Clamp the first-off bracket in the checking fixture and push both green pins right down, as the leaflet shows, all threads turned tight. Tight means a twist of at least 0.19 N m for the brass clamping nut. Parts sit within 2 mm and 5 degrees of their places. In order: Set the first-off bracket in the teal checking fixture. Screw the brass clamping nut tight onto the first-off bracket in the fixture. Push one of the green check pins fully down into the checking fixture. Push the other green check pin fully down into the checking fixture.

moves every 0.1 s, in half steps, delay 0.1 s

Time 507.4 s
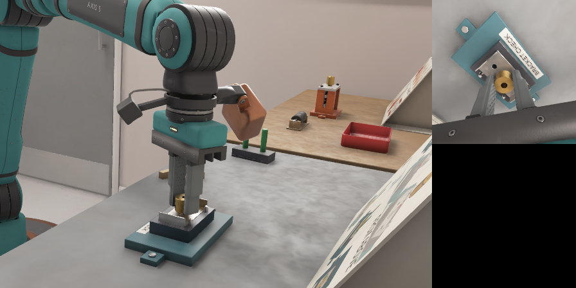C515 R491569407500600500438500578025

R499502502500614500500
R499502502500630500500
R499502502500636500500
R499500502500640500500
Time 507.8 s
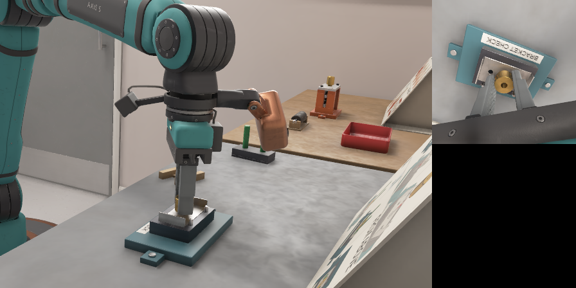C515 R491569407500600500489500599025

R499500502500640500500
R499500502498640499500
R499500502498640499500
R500500500498640499500
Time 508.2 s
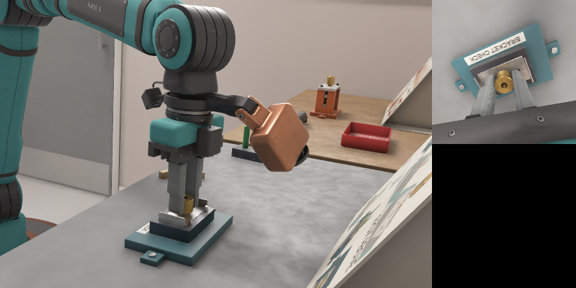C515 R491569407500600500562500579025

R500500500498640499500
R500500500498640499500
R498500499498640499500
R498498499500640500500
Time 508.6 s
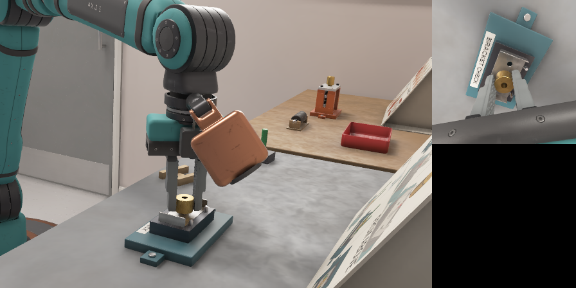C515 R492569408500600500599500512025

R498498499500640500500
R498498499500640500500
R498498499500640500500
R498498501500638500500
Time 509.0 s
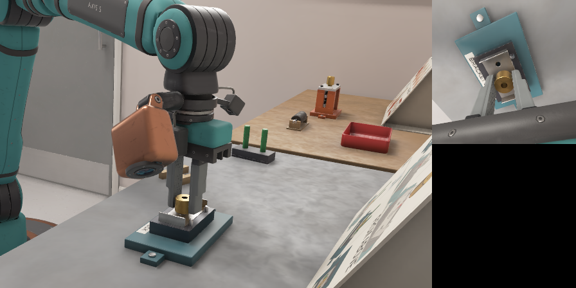C515 R492569407500600500579500439025

R498498501500638500500
R498498501500640500500
R496498501500638500500
R496498501500622500500
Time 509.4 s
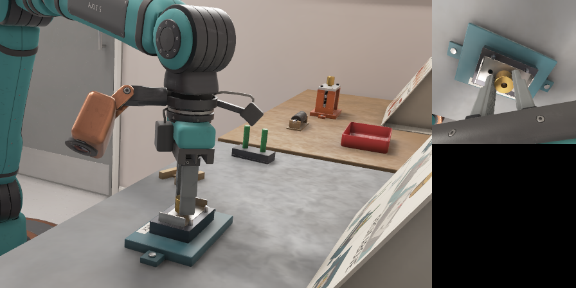C515 R492569407500600500514500401025

R496498501500602500500
R496496501500566500500
hold
R497496503500514500500
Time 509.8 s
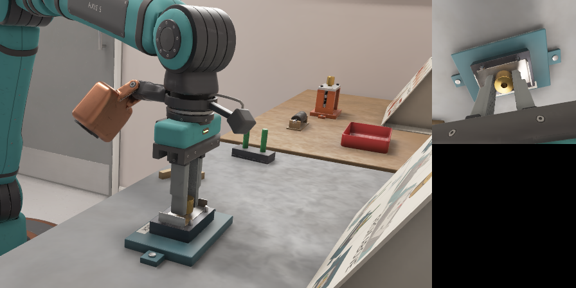C515 R492569407500600500455500410025

hold
hold
hold
R499496502
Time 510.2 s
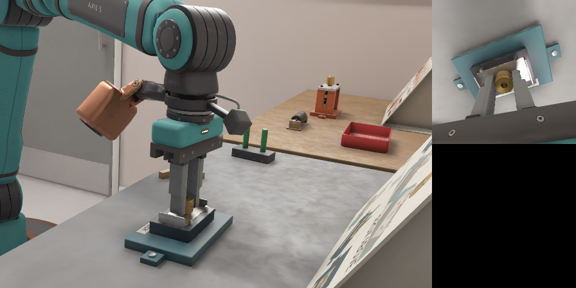C515 R492569407500600500450500413025

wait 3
R499496502500500500510
R499496502500500500508
hold
hold
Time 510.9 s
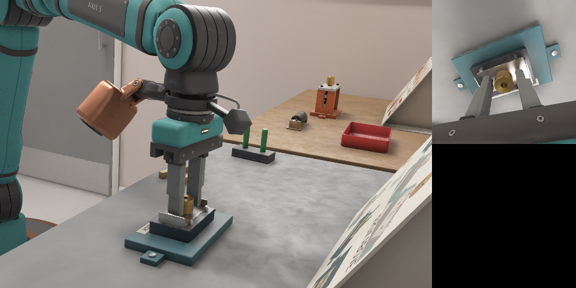C515 R492569407500600500450500413033

R497498503500490500500
R497498503499466502500
R497498503499434502500
R498498501500400500500
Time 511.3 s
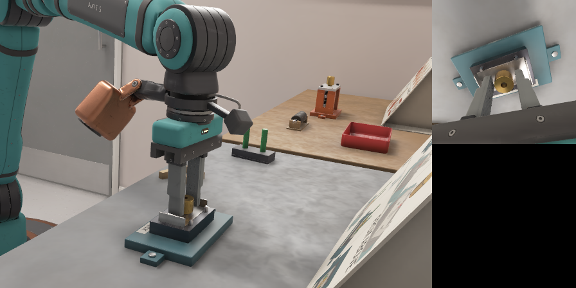C515 R492569407500600500455500411033

R498498501500376500500
R498498501500364500500
R499496504498360499500
R499496504498358499500
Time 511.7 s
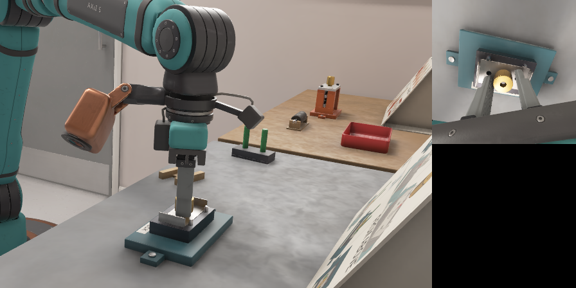C515 R491569407500600500515500401033

R499496504498356499500
R499496502498356499500
R499498502500356500500
R499498502500358500500
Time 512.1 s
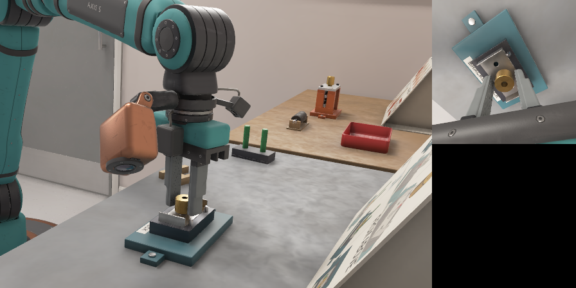C515 R491569407500600500582500442033

R499498502500358500500
R499496502498358499500
R499496502499358498500
R499496504501358498500
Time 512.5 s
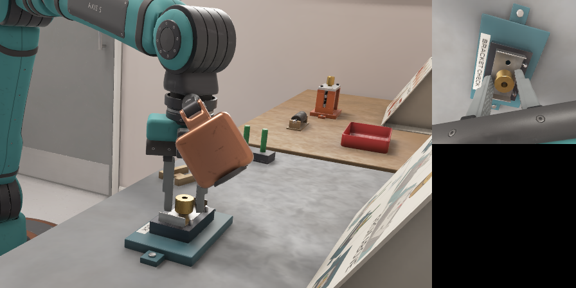C515 R491569407500600500598500519033

R499498504500356500500
R499498502500356500500
R499498502500356500500
R499496502500358500500
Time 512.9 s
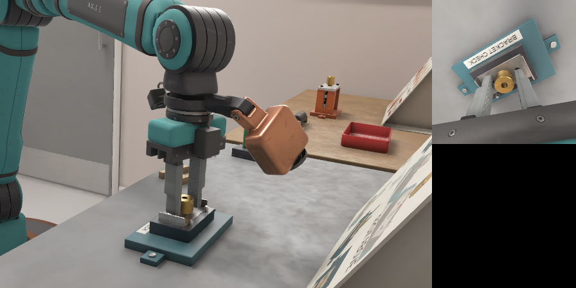C515 R491569407500600500554500584033

R499496502500358500500
R499496502500358500500
R499496502502358501500
R499498502502358501500
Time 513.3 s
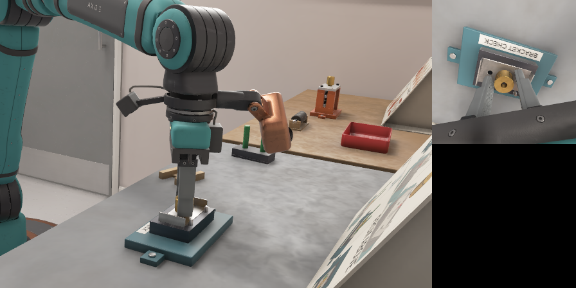C515 R491569407500600500477500597033

R499498502500356500500
R499498502500356500500
R499496504499356502500
R499496502499358502500
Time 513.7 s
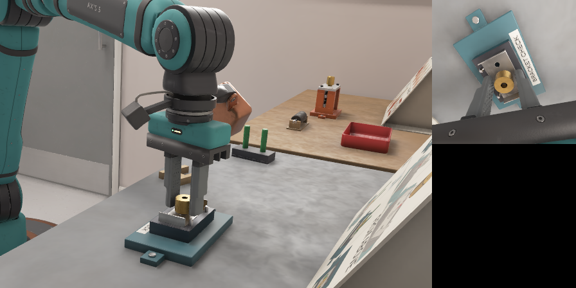C515 R491569407501600500414500551033

R499498502499364502500
R499498502500380500500
R499498502500408500500
R499496504499444502500
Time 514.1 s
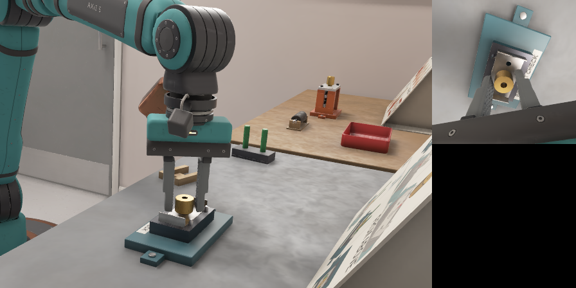C515 R491569407500600500403500477033

hold
hold
R499498502500498500467
hold
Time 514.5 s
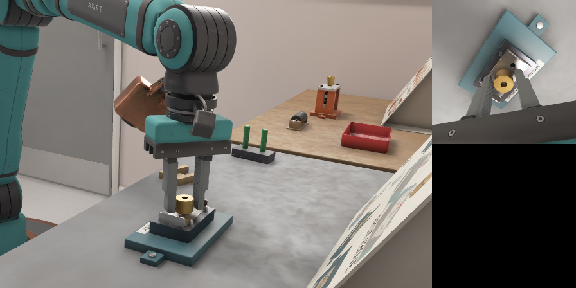C515 R491569407499600500411500454033

hold
hold
R498498501500510500500
R499498502500534500500
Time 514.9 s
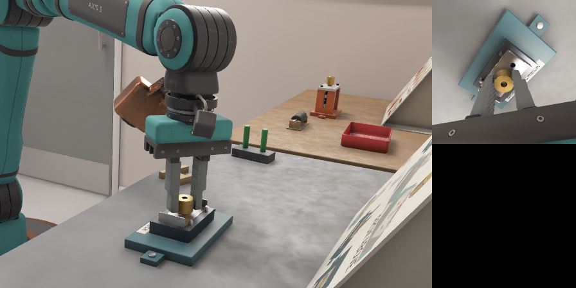C515 R491569407499600500411500454025

R499498502500566500500
R499498502500600500500
R499498502500624500500
R498498501500636500500
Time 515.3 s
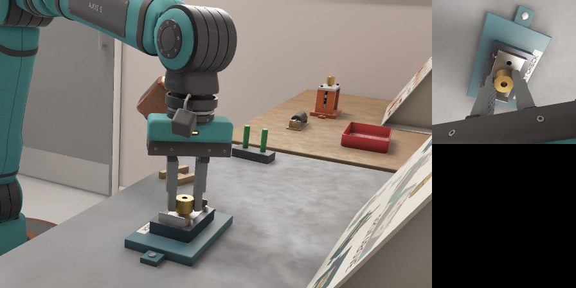C515 R492569407499600500400499490025

R498498501501640498500
R498498501500642500500
R498498501500644500500
R498498501498644499500
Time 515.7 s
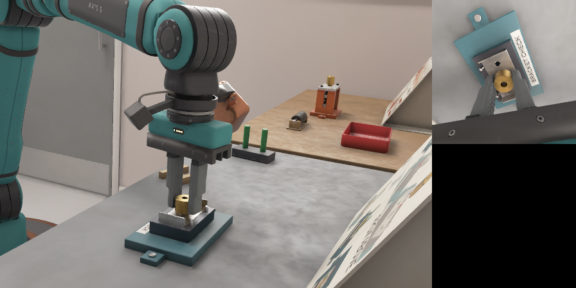C515 R492569407500600501423499564025

R498498501498644499500
R498498501498642499500
R498498501500642500500
R498498501498642499500
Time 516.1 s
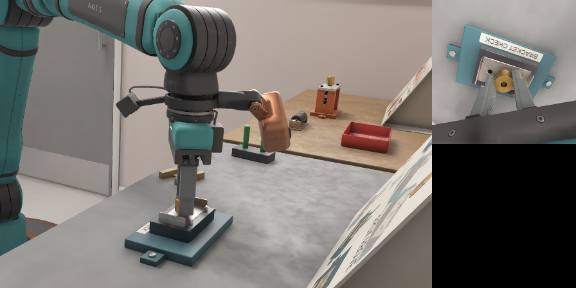C515 R492569407500600501493499600025

R498498501498644499500
R498498501498644499500
R498498501500644500500
R498498501500642500500
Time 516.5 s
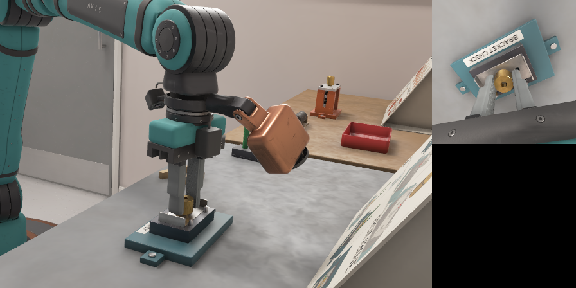C515 R492569407500600500567499574025

R498498501500642500500
R498498501500642500500
R498498501500644500500
R498498501500644500500
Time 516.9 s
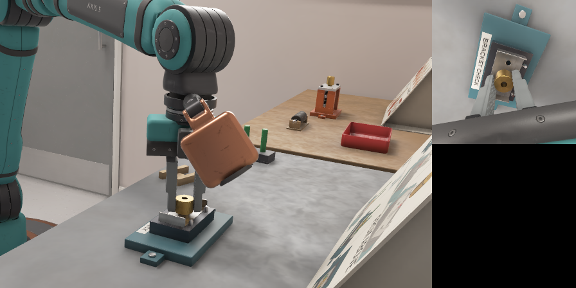C515 R492569407500600500600500503025

R498498501500644500500
R499498502500642500500
R499498502500642500500
R499498502500642500500
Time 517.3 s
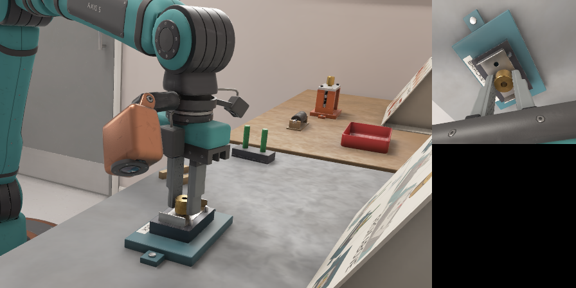C515 R491569407500600500572500430025

R499498502500644500500
R499498502500644500500
R499498502500636500500
R499498502500620500500
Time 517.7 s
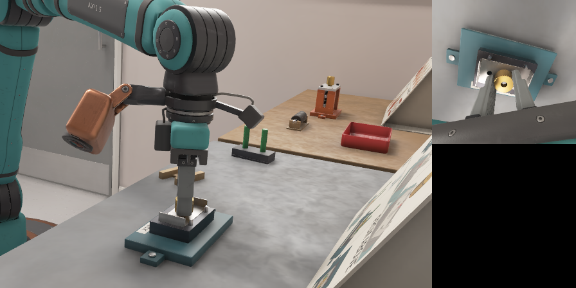C515 R491569407500600500499500400025

R499498502500592500500
R499498502500558500500
hold
hold
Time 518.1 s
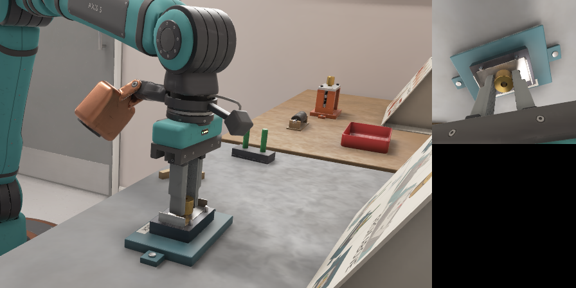C515 R491569407500600500452500412025

hold
hold
R499498502500500500510
R499498502500500500508
hold
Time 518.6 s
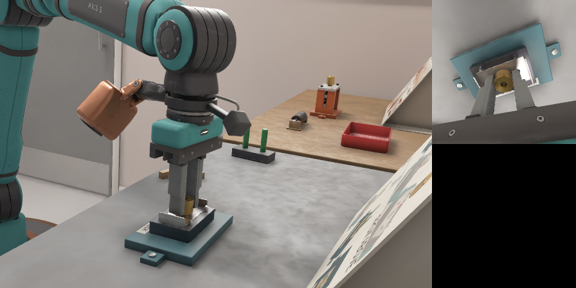C515 R491569407500600500450500414026

hold
R498496501500498500500
R498496501500478500500
R499496502500450500500
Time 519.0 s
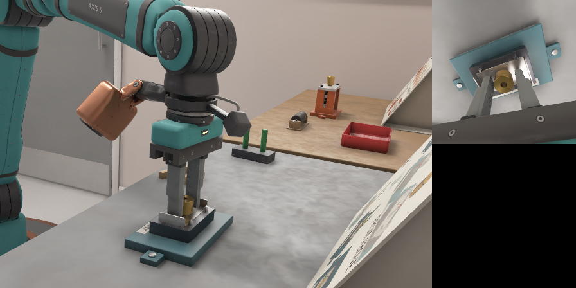C515 R491570407499600500450500413033

R499496502500416500500
R499498502500388500500
R499498502500368500500
R499498504498360499500
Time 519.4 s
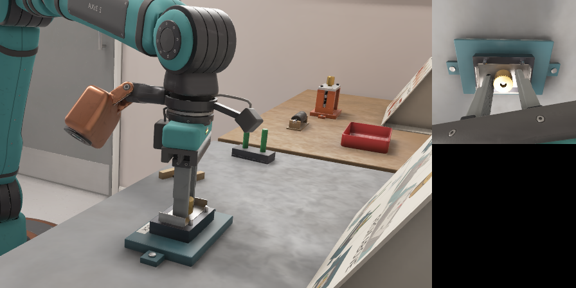C515 R491569407499600500495500400033

R499496504498358499500
R499496504498358499500
R499496502498356499500
R499498502500356500500
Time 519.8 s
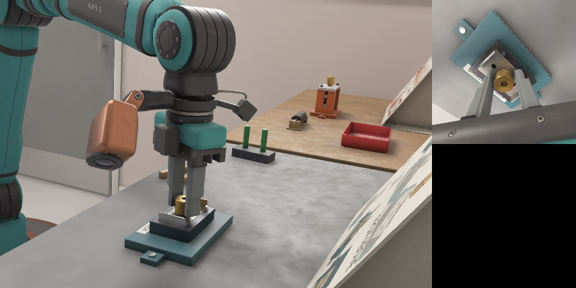C515 R491569407500600500568500427033

R499498502500356500500
R499498502500358500500
R499496502501358498500
R499496504501358498500
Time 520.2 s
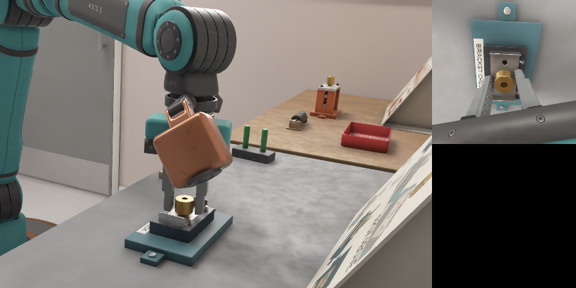C515 R491570407499600500600501499033

R499496504501356498500
R499496504498356499500
R499498502498356499500
R499498502500358500500
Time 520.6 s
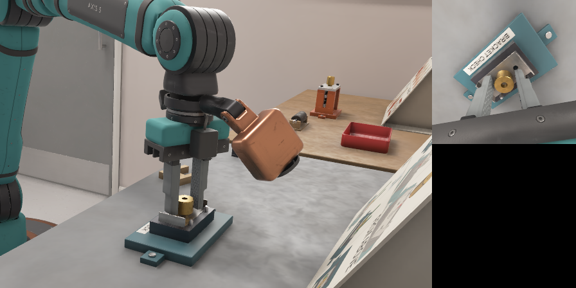C515 R491569407500600500570500571033

R499498502500358500500
R499496502502358501500
R499496502500356500500
R499496502500356500500
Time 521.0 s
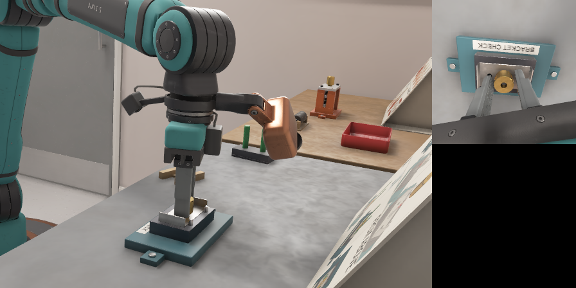C515 R491569407500600500497500600033

R499498502500356500500
R498498501502358501500
R498498501502358501500
R499496502502358501500
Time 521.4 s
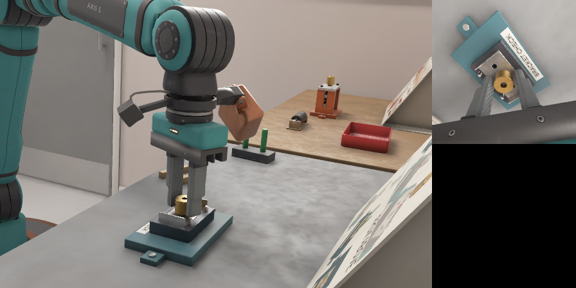C515 R491570407500600500426500567033

R499496502499356502500
R499496502499358502500
R499498502499370502500
R499498502500390500500
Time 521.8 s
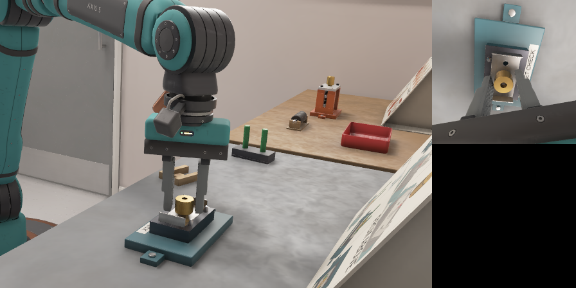C515 R491569407500600500400500493033

R499498504500426500500
R499496504500460500500
hold
R499496502499496502467
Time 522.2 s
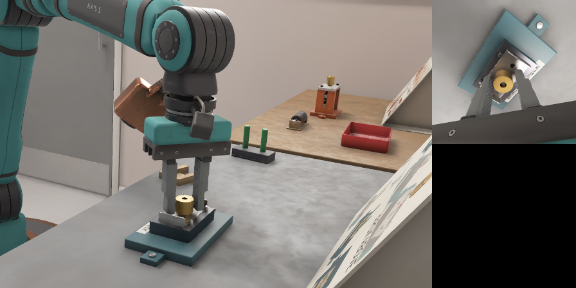C515 R491569407500600501411500454033

R499498502
hold
hold
R499498502498502499500
R499498502498522499500
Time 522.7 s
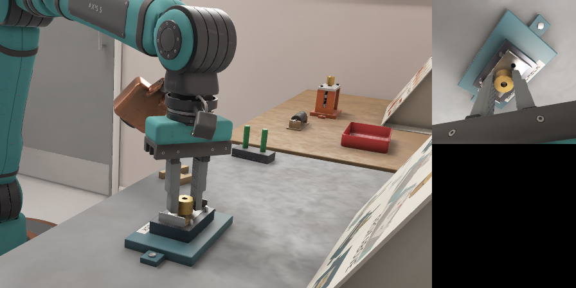C515 R491569407499600501412500453025

R498498501500550500500
R498498501500584500500
R498498501500612500500
R498498501500632500500
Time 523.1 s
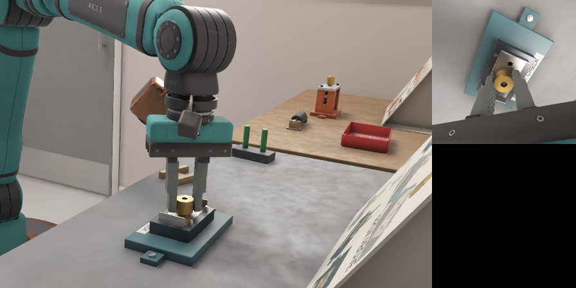C515 R492569407500600501402500481025

R498498501500640500500
R498498501500644500500
R498498501500644500500
R498498501500644500500
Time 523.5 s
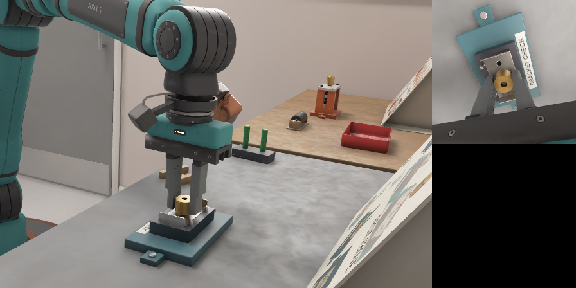C515 R492569407500600501417499555025

R498498501500644500500
R498498501500644500500
R498498501500644500500
R498498501500644500500
